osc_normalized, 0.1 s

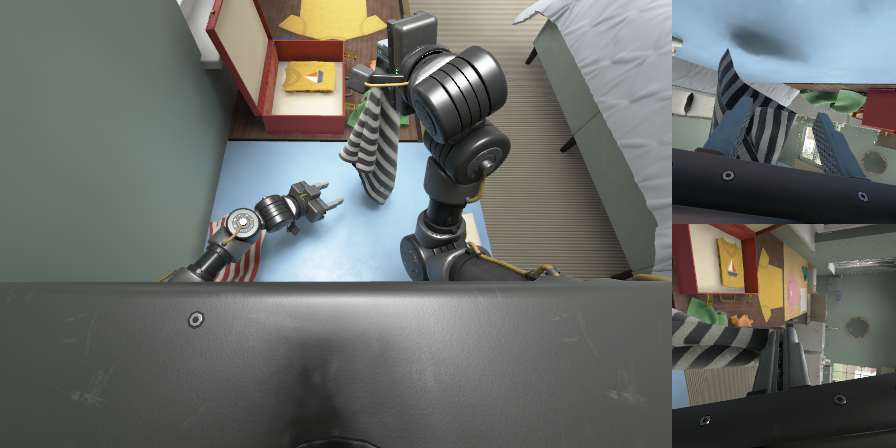R 542 -80 1328, 91 24 -35, 31 20 93, 2. L 522 11 913, 56 -67 -48, 77 64 0, 59. Base. Head 0 66. Camera 110 0 1617, 41 0 -91, 0 -100 0

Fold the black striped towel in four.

[0.000, 0.000, 0.000, 0.000, 0.000, 0.000, 0.98, 0.040, -0.032, 0.003, -0.005, -0.006, -0.073, -0.12, 0.000, 0.000, 0.000, 0.000, 0.000]
